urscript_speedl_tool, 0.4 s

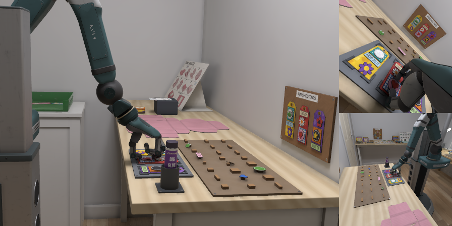R -55 339 1108, 0 100 -1, 99 0 16, 15, tips 17 26 107, 17 68 108, 7 44 70. Base. Camera 343, 1 17 99, 100 -4 0

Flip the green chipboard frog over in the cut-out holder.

speedl(in_tool([0.000, 0.000, -0.005, 0.00, 0.00, 0.00]), a=5)
rq_move(215)
set_thumb([0.000, 0.000, 0.000])
set_index([0.000, 0.000, 0.000])
set_middle([0.000, 0.000, 0.003])
set_base([0.000, 0.000, 0.000])
